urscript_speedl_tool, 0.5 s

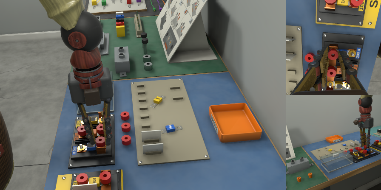R -131 522 575, 0 100 0, -98 0 -21, 23. Camera 583, -2 57 82, 100 4 0

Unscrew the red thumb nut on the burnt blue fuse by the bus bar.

speedl(in_tool([0.001, 0.001, 0.000, 0.00, 0.00, -2.21]), a=5)
rq_move(219)
